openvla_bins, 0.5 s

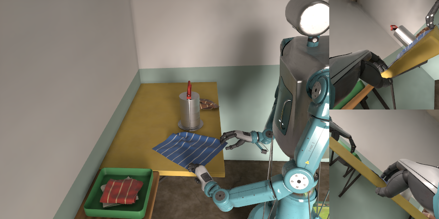R 316 185 1420, -78 55 29, -63 -68 -39, 33, tips 15 24 124, 21 72 126, 4 72 125. L 137 297 1241, -32 26 91, 37 92 -13, 32, tips 15 -24 124, 21 -71 125, 4 -71 125. Base. Camera 865, -8 -87 -48

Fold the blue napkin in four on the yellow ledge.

126 123 123 128 128 128 55 128 132 128 128 124 128 128 119 128 127 122 126 128 128 128 52 128 124 128 128 133 128 128 134 128 128 128 128
